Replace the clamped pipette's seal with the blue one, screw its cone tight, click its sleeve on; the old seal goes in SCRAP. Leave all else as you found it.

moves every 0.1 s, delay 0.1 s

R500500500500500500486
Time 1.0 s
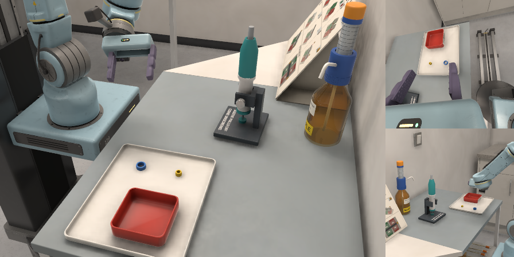C536 R457591418498552415401510509072e401512488

R503499500501502495500
R507499501503506487500
R511498502505510478500
R514497502507514471500
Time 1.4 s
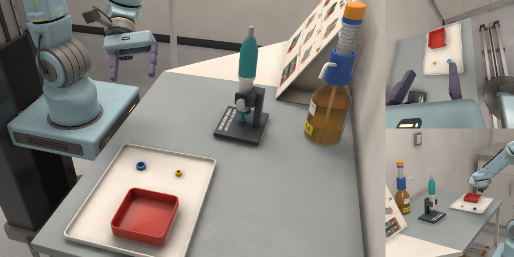C536 R460590418501556417406528518072e400512488

R516496502509517467500
R518496502510518466500
R518496503510519467500
R518496503511520468500
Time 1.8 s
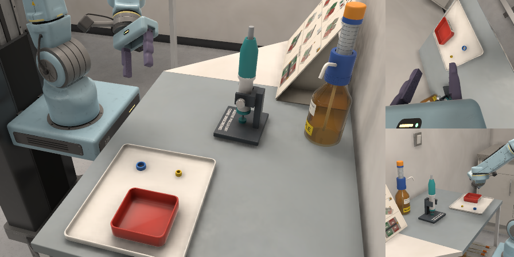C536 R467589419510565425439564547058e399512488

R518496502513520468500
R517496502513520469500
R517496503514522470500
R518496503515522471500
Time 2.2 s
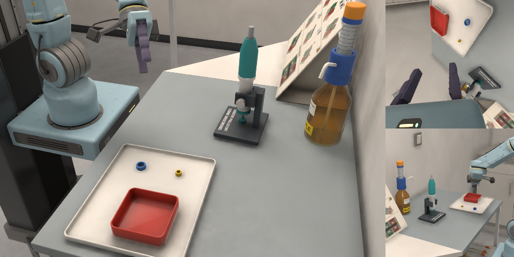C536 R475587421521573435492568573058e400512487

R518496502516522472500
R517495502517523473500
R517495503518523474500
R518495503519524474500
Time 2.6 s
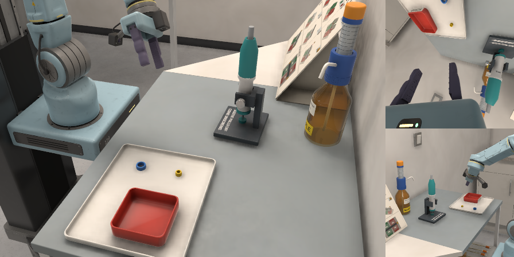C536 R483585422531578445543540581058e401512486

R518495502519524475500
R518496503520524476500
R517495503522524477500
R517495503523524478500
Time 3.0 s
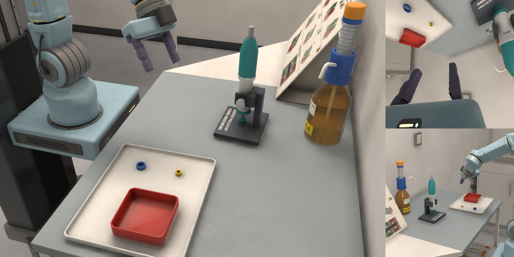C536 R490583423541580455575499566058e403511484

R518495503523524479500
R518495503523524481500
R517495502525524482500
R517495503526524482500
